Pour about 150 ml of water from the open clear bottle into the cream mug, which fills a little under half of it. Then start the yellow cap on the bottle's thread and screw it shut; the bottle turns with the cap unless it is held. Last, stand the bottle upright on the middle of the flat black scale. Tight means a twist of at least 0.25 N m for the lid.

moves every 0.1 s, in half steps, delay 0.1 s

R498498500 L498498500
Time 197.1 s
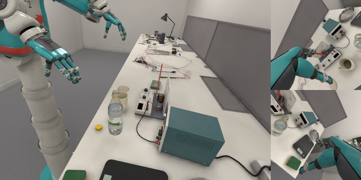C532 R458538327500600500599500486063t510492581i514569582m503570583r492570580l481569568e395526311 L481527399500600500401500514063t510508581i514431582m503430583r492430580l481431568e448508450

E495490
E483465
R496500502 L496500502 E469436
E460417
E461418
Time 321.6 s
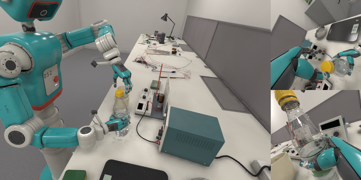C532 R493598361523517596596482480051t516501582i516563582m504561583r494562580l481569567e415595332 L492563359500600500419500558048t510498582i516440583m504440583r493473543l486475540e463525421

R506506498500500508500
R506506498503500510500
R506508498503500510500
R502508501500500508500
R502508501
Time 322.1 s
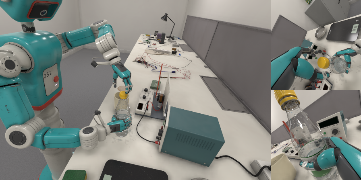C532 R495598360522516596597490480051t517500582i515562582m505561583r494562580l481569567e417594331 L492563359500600500419500558048t510498582i516440583m504440583r493473543l486475540e463525421

R502506501499500502500
R501506502 L501500502
hold
hold
hold
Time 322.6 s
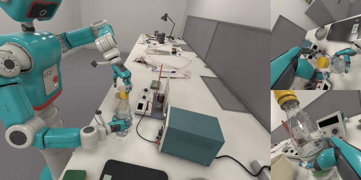C532 R496598360521516596598492480052t517500582i516563582m505561583r494562580l481569567e418593330 L492563359500600500419500558048t510498582i516440583m504440583r493473543l486475540e463525421

L502504501t500496500i500505500m500505500
Rt493546486m499483497 L506508500
L508514500t500496500
L506516500t500495500i500502500m500502500e501504496
L502514501t501482498i500508500m500508499r500500499l500500499
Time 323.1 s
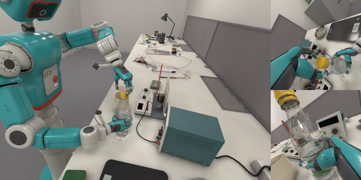C532 R496598360521516596598492480052t516500582i516563582m505561583r494562580l481569567e418593330 L494565359500600500419500558040t510494582i515445583m504445583r493473543l486475540e464526421

L499512502t500493500i500504500m500504500r500501500
Lt500503500i500499500m500499500
Lt500509500r500500501
Lt500508500m500498500l500500501
Lt500503500
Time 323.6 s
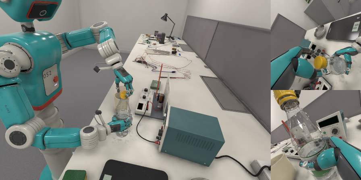C532 R495598360521516596598492480052t516500582i516563582m505561583r494562580l481569567e418594330 L494568359500600500419500558036t510492582i516446583m504445583r493474544l486475539e464527421

hold
L498498501500502500500t500488500i500511500m500512500
L496498501500504500500t500490499i500505499m500504499r500500499l500500499
L494498502500506500500t502478494i499510498m500510497r500500498l500500498
L495498504500506500500t503471487i498513496m500515494l501500498
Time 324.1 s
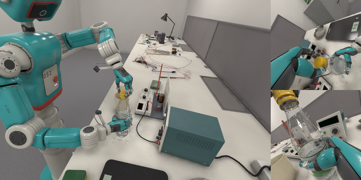C532 R495598360521516596598492480052t516500582i516563582m505561583r494562580l481569567e418594330 L494567358500600500420500560027t510486582i516450583m504448583r493473544l486475539e464527421

L497498503500508500500t503471486i498517495m500518493r500500498
L499498502500508500500t503471485i498521493m499523491r500500498l501500498
L499498502498508501500t501475488i499518494m499522492
L497498503498506501500t500479491i499513496m500519494r500500498
Rt499546486m498482497r498493500 L497498503500508500500t497481491i499507498m503520492r500500498l500500498
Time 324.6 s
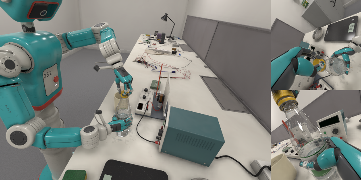C532 R496598361521516596598492480052t516500582i516563582m505561583r494562580l481569567e418594330 L494567359500600499424500565004t515471578i515463580m501452582r493474541l486475536e464527422

L499500502502510499500t499488492i499505498m501513494
L500500500502514499500t499487493i499510497m500516494r500500498
L498500501500518500500t499492497i499508498m499512496l500499499
L497498503500518500500t498497500i499507499m500510498r500499499
L497500503500518500500t498500501i498505499m500507498r500499499
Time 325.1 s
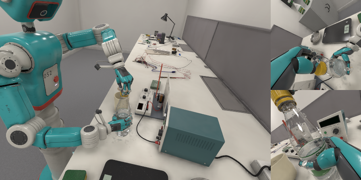C532 R496598361521517596598491480052t518500582i517563582m505561583r492562580l481569567e418594331 L494567359500600499433500574000t514464576i516461581m504458581r494474538l486474534e464529423

L499500502500514500500t497504502i499504499m500506499
Lt497506503i499504499m500505499r500499499l500499500
Rt496546486r500493500 L497502503500502500500t497507503i500503499m500504499r500499500
Lt497508504i500502500m500503499r500500501l500500501
Lt497509504i500501500r500500502
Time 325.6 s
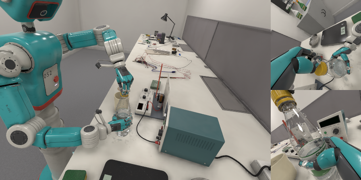C532 R496598361521517596598491480052t518500582i516563582m505561583r492562580l481569567e418594331 L494567359500600499439501579000t514466577i515461582m505459583r494472537l486473534e465530424

L498500501500500500500t496510504m499502499r500501502l500501502
Lr500500502
Ll500500502
Lm500503499r500500502
Rt495546485i497473497r501493500
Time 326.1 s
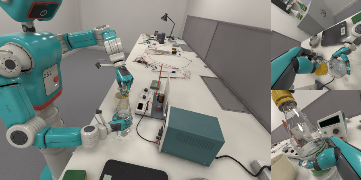C532 R496598361521517596598491480052t518500582i516563582m505561583r493562580l481569567e418594331 L494567358500600499440501580000t514467578i515460583m504458583r494473540l486474537e465530424

L499502502502492499500t496512504i500498500m501500500
L499504502502482499500t496521505i501490501m500492501r500500501l500501501
Rt494546486 L499506502502476499500t496528504i501483500m500485500r500501502l500501502
L499504502502476501500t495530504i500484500m500485500
L499502502500480500500t495523499m500489498
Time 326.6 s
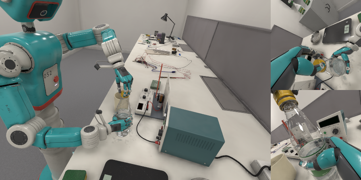C532 R496598361521517596598491480051t517500582i515562582m505561583r493562580l481569567e418594331 L494567359500600500430500571028t512485583i516448583m504447584r494473543l486474538e464529423

R496506501501500502500 L497500503500486500500t498509499m500495499
L497498503500492500500t500501500m500499500
Lm500501500
hold
L498500501
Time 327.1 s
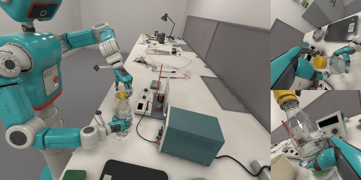C532 R496598360521516596598492480051t517500582i515563582m505561583r493562580l481569567e417594330 L493567359500600500424500565046t510498582i516442583m504441583r494474543l486474539e464528422

hold
Lt500493500i500509500m500509500
L499498502t500490500i500511500m500512500
L499498504i500511500m500512500
Lt500491500m500498500
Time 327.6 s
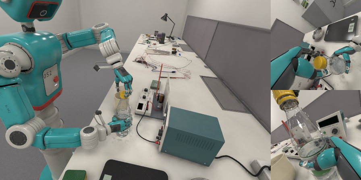C532 R495598360521516596598491480051t517500582i515563582m505561583r493562580l481569567e417594330 L494567359500600500424500565032t510490583i516450583m505447583r494474543l486474539e464528422

L499500502t500497499i500503499m499503499
Lt501487496i499508498m499509497r500499499l501500499
Lt503476490i498515495m499516495r500500498l501500498
Rt494546485 Lt503472487i498517494m500518493
Lt503472486i498518494m500519493r500500498
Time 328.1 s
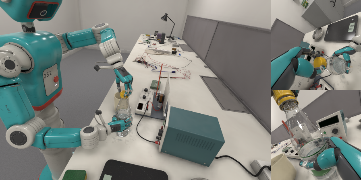C532 R496598361521516596598491480051t517500582i515563582m505561583r493562580l481569567e417594330 L494567359500600500424500565021t511483581i516454582m504448583r494474542l486474538e464528422

Lt502473486i498518494m500521492r500500498l500500498
hold
Lt501472485m498522492r500500498
Rt498545486r499493501 L499500502500510500500t499482491i498507498m497517494l500500498
L499500502500524500500t499495499i498506499m498510497r500500498
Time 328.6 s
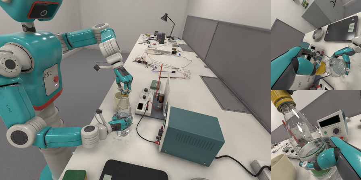C532 R496598362521516596598492480052t516500582i516562582m505561583r493562580l481569567e418594331 L494567359500600500425500566000t512466575i516464580m504459581r494474539l486474536e464528422

L501500502500520500500t500504503i498504500m500505499l500499499
Lt500519508i500490503m500496502r500500503l500500503
Lt500519508i500490502m500496502l500500504
Lt500524507m500495501
Lt498527507m500498500
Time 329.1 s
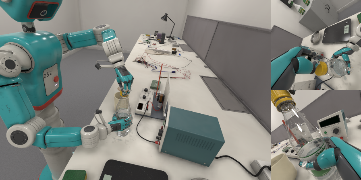C532 R496598361521516596598491480052t517500582i516562582m505561583r493562580l481569567e418594331 L494567359500600499432501574000t513465576i516458583m504456583r494474541l486474537e464529423

Lt497530507r499500502l500500502
R499498498500500500500 L498500501500500500500t495532506m500501500
R499498498 Lt495533505r500500501
Lt494526501r500500501
Lt498500500
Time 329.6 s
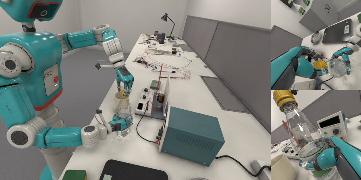C532 R496598361521516596598491480051t517500582i514562582m504561583r492562580l481569567e418594331 L494567359500600499432501574031t510496583i516456583m504454583r493474543l486474540e464529423

Lt500487500m500502499
Lt501484500
L498500501t501489499
L498500501500496500500t501506499i500488499m499490499
R496502501 L496500501500486500500t501515499i500484500m499483499
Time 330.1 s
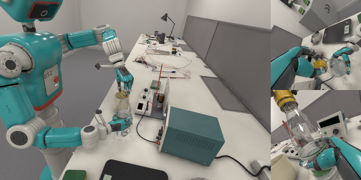C532 R496598361521516596598491480051t517501582i514563582m504561583r492562580l481569567e417594331 L494567358500600499432501573022t510487583i516455583m505454583r493474544l486474540e464529423

R496502501 L497498503500474500500t500516499m499482499
R496504501 L499498502500466500500t500508500m500492500
L498500501500466500500t500501500
R498504501 L496500501500472500500m500502501
R498504501 L497500503500482500500
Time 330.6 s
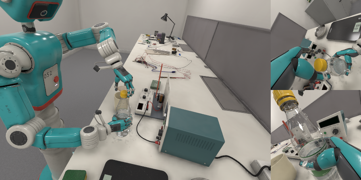C532 R496598361521516596597490480051t517501582i514563582m504561583r492562580l481569567e417594331 L494567358500600499416500554052t510500582i516440583m504438582r493474544l486474540e464527421

L499500502500492500500m500501500
hold
L499498502
hold
Rt496544487r500494500 Lt500496500i500502500m500504500
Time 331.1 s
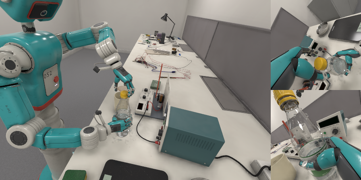C532 R496598361521516596598490480051t517500582i514562582m504561583r492562580l481569567e417594331 L494567358500600499413500549050t510500582i516440583m504439583r493474544l486474540e464527420

R497504503t496543488i499475498m499483497 L501502504t500495500i500504500m500505500
Rt496542489 L504506507t500495500
R497506503t496541490i500476499m499484497l500501500 L505508509t500493500m500503500
L504506507t500499500m500501500
Rt495541490i499477499 L502504506i500501500
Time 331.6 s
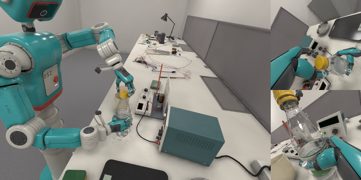C532 R495598360521516596597490480051t517500582i515563582m504561583r492562580l481569567e417594331 L495568359500600499413500549039t510493582i516444583m504444583r493474544l486474540e464527420

Rr500495500l500498501
hold
Rt495540491m499484497
hold
Rt494539491l500501499 L498498501t500490500i500509500m500509500
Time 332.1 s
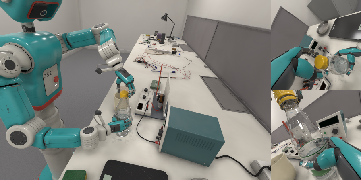C532 R495598360521516596597490480052t517500582i515563582m504561583r492562580l481568568e417594331 L495568360500600499413500549040t510494582i516444583m504444583r493474544l486474540e464528421

Lt500488500i500511500m500512500
L496498501t500491500i500508500m500508500
Lt500492498i500502499m500502499r500500499l500500499
Lt502478493i499508497m500508496r500500498l500500498
Lt504467485i498516495m500514493l501500498
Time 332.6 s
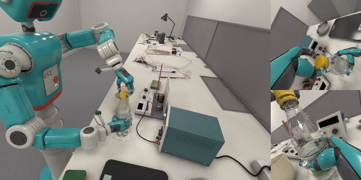C532 R495598360521516596597490480052t517500582i515563582m504561583r492562580l481569567e417594331 L495568359500600499413500549027t510488582i516451583m504451583r493474543l486474539e464528420

Lt504467484i498517494m500516493r500500498
Lt504466483i498520494m499518493r500500498l501500498
hold
Lm499518492r500500498
Lt506466482r500500498l500500498
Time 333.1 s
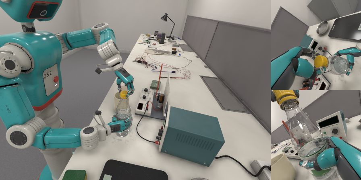C532 R496598360521516596597491480052t517500582i515563582m504561583r492562580l481569567e417594331 L495568359500600499413500549023t509486582i517452583m502453582r493474540l486474536e464528420

hold
hold
L499500502500518500500
L499498502499534498500
L499498502499526498500
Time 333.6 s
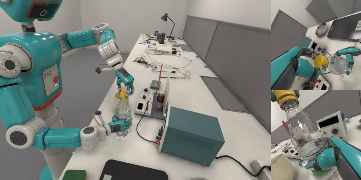C532 R495598360521516596598491480052t517500582i515563582m504561583r492562580l481569567e417594331 L495568359500600500418500557023t511486582i517452583m501453582r494474539l486474535e464528421

Lt502469486i497517494m502514494r500499499l500499499
L498498501500502500500t499475491i497514496m503511496
hold
Lt499472488i497516495m501513495r500499499
L499500502500512500500t500467484i498518494m500514494l500499500
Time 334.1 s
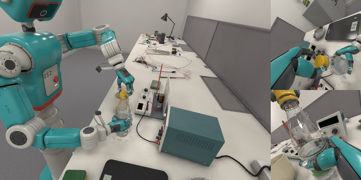C532 R495598360522516596597490480052t517500582i515563582m504561583r492562580l481569567e417594331 L495568359501600499422501563024t513487582i516452583m504453582r494473538l486473534e464529422

L497500503500530500500t500466483i498519493m500515493
L497498503498532501500t500465482m500516493r500499500e502508508
L498498501498518501500i498520493
Lt497466483
hold
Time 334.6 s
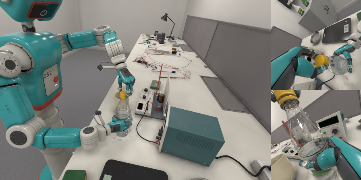C532 R495598360522516596597490479052t517500582i515563582m504561583r492562580l481569567e417594331 L496568359500600499434501575023t515486582i514451583m502454582r494472537l486472534e465531424

Lt495466482
Rt493539491r501494500l500501500 L496498501500504500500
L496498501500520500500
L496498501500536500500
Rl500498501 L496498501500528500500t494466482m502516492
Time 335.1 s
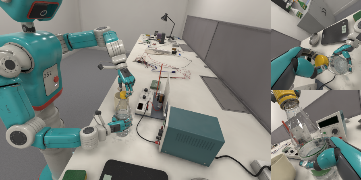C532 R495598360522516596597490479052t517500582i515563582m504561583r493563580l481570567e417594331 L495568359500600499441501581023t515485582i513451583m502454582r494472537l486472534e465531424

hold
L496498501500504500500
hold
Ri499477499l500501499
L496500501500500500500
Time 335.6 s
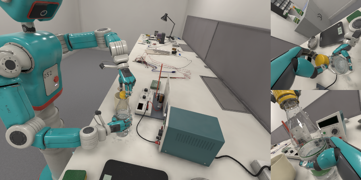C532 R495598360522516596597490479052t517500582i515563582m504561583r493563580l481568568e417594331 L496568359500600499448501586023t517486582i513451583m503454582r494472537l486472534e465533424

hold
L496498501
hold
L496498501500498500500t495476491i501514496m500510496
L494498500500490500500t498496500i501502500m500502500
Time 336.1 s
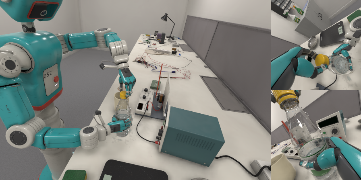C532 R495598360523516596597491479052t517500582i515563582m504561583r493563580l481569567e417594331 L496568360501600499447501585023t517486582i512451583m504454582r494472537l486472534e465533424

L494498500500480500500t500502500i500498500m500498500
L496500501501474502500t500504500i499496500m501496500
L496500501499474502500t499509499i499492500m501492500r500500501l500500501
Rr499493501l500501500 L496500501500480500500t496512500i501489500m501487500r500501503
L499498502500486500500t495508500i501495500m500491500r500501502l500502502
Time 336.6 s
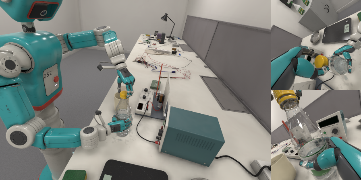C532 R495598361522516596597491480052t517500582i515563582m504561583r493563580l481569567e417594331 L495568359500600499432501573036t517492582i513445583m504448583r494472538l486472534e465531424

L499498502t495503500i502499500m500496500r500502503l501502503
Rr500494500l501499501 Li502502500l500501503
Lt498499500r500501502
Ll500500502
Rl500498501 Lt499503500i500496500m500496500r500499502
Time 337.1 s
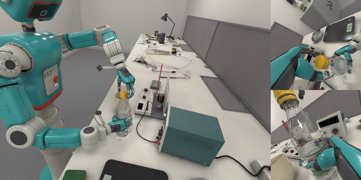C532 R496598361521516596597491480052t517500582i515563582m504561583r492563580l482569567e417594331 L495568359500600499429500570046t511497582i515442583m504441583r494474541l486474538e465530423

L496490501t499504500i500495500m500495500
L497474503
L497452511
Rr500493501l500501499 L499436525499502498500t500501500
L499442552500504500500
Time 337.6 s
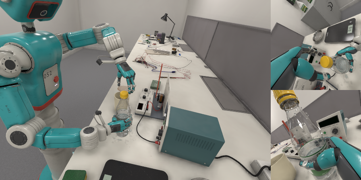C532 R495598361521516596598491480052t517500582i515563582m504561583r492563580l482567568e417594331 L495561361500600499429501570054t510501582i515437583m504437583r494473543l486474539e464528424

L498460578500508500500e486486565
R499494504r500494500l500502499 L500472592502510499500
R499478502 L499476596502508499500
R499452496500502500500 L499478594500508500500
R499426488500506500500t500538491 L498478592500510500500
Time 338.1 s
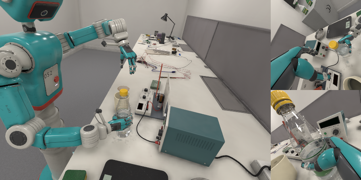C532 R496596361521516596598491480052t510501582i514563582m503562583r492564580l482570567e417594330 L496552382500600500434501575055t510502582i515437583m504437583r494473543l486474539e460525440

R505434461500514500500t504538491i500476499r500492501 L496478587502508499500
R513460431499526498500 L497482576502506499500
R518480413499532498500t505538491 L497488555500506500500
R519492409500534500500 L498492534
R519496409500534500500 L498496515
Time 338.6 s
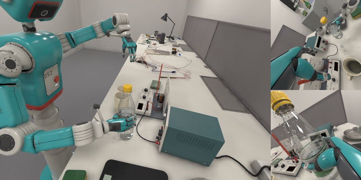C532 R500584345540517590592491461052t512500582i515563582m503561583r491563580l482570567e416590322 L496547401501600499439501579055t510502582i515437583m504437583r494473543l486474539e453528454

R519498409500534500500 L497498505
R519498409499534498500
R519496409499536498500t503539491i499477499r500495500
R521496408500536500500
R521496410500534500500
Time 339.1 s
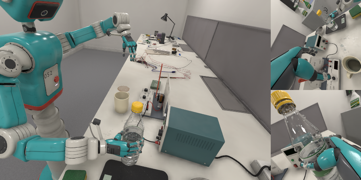C532 R506584321566516573575490435052t515500582i514563582m503561583r491563580l482570567e417588319 L496547402501600500439501579055t510502582i515437583m504437583r494473543l486474539e452529455

R520500413498534501500
R519504417498534501500
R513520438500526500500
R506538465500514500500
R500538487500506500500
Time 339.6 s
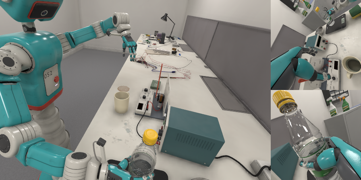C532 R512587300583516554555491417052t516500582i514563582m503561583r491562580l482570567e423585317 L496547402501600500439501579055t510502582i515437583m504437583r494473543l486474539e452529455

R499524498
R497512503
hold
hold
hold
